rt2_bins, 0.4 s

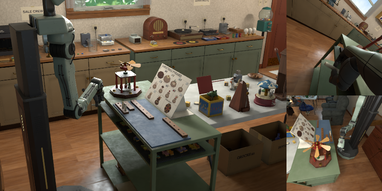R 423 380 771, 1 1 -100, 49 87 1, 1, tips 22 41 129, 25 68 130, 8 54 76, -14 51 68. Base. Camera -416 -1707 1772, 47 79 -38, 86 -51 1

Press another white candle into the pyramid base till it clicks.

0 171 86 166 129 129 157 254 128 128 128 128 128 128 128 128 128 128 128 128 128 128 128
